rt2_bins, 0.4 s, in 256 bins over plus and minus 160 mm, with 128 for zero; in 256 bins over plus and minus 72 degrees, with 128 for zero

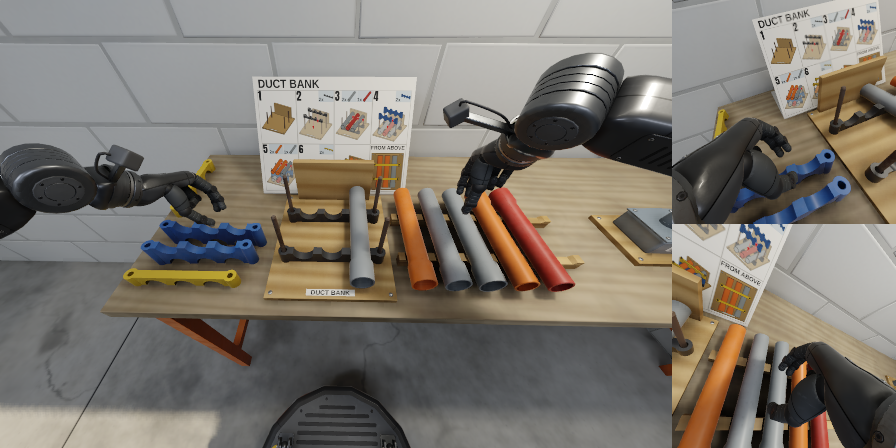R 505 -254 144, -12 4 -99, 93 -34 -13, 49, tips 15 15 125, 24 79 125, 6 79 126, -10 40 66, -22 39 59. L 496 270 104, -1 -44 -90, -100 3 0, 29, tips 15 -25 124, 23 -69 126, 6 -69 125, -10 -40 66, -21 -39 60. Base. Head 1 39. Camera 167 2 450, 66 1 -75, 1 -100 0

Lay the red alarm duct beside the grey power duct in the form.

0 129 68 112 127 125 67 124 128 128 128 128 128 128 128 128 128 128 128 128 128 128 128 128 128 128 128 128 128 177 128 128 128 128 128 128 128 128 128 128 128 128 128 128 128 128 128 128 128 128
